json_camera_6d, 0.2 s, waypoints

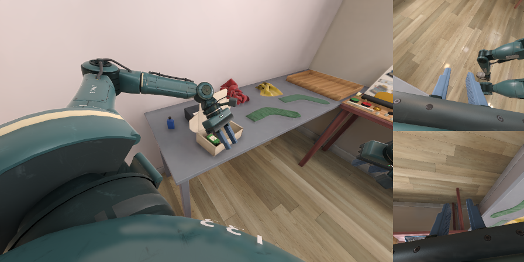R 541 112 452, 30 40 86, -80 -39 46, 30. L 126 45 520, 50 86 12, -70 48 -53, 30. Base. Head 46 42. Camera 587, 0 -74 -67
{"right": {"position": [0.541, 0.112, 0.452], "rotation": [-0.525, 0.826, -0.205, -0.797, -0.393, 0.460], "gripper": 0.030}, "left": {"position": [0.126, 0.045, 0.520], "rotation": [0.510, -0.179, -0.841, -0.701, 0.479, -0.527], "gripper": 0.030}, "base": [0.000, 0.000, 0.000], "head": [0.802, 0.733]}

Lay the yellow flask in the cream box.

{"right": {"position": [0.541, 0.112, 0.453], "rotation": [-0.525, 0.826, -0.204, -0.797, -0.393, 0.459], "gripper": 0.030}, "left": {"position": [0.127, 0.045, 0.520], "rotation": [0.510, -0.179, -0.841, -0.702, 0.478, -0.528], "gripper": 0.030}, "base": [0.033, -0.032, 0.108], "head": [0.802, 0.733]}
